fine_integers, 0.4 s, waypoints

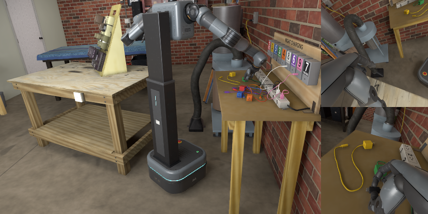R 412 -376 894, -25 28 -93, 84 53 -7, 3, tips 17 31 108, 25 56 109, 6 45 63, -14 43 56. L 181 521 1162, -21 -4 -98, -92 34 18, 71, tips 17 13 122, 29 -104 124, 6 -44 75, -13 -40 67. Base. Camera -1113 -1315 1438, 55 74 -39, 78 -62 -8
41206,-37564,89442,-13561,-24181,-1722,301,1655,3114,10779,2476,5621,10943,560,4510,6313,-1359,4314,5642,18136,52127,116177,17030,-24064,-1319,7052,1657,1315,12174,2884,-10387,12423,560,-4387,7473,-1310,-4023,6671,0,0,0

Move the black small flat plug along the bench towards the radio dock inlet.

39241,-38270,87473,-11520,-25106,-1225,0,1772,3523,10669,2476,5220,10735,560,4410,6503,-1359,4214,5842,18151,52136,116170,17027,-24062,-1320,7052,1665,1291,12219,2879,-10577,12419,560,-4418,7471,-1334,-4024,6616,-2,0,0
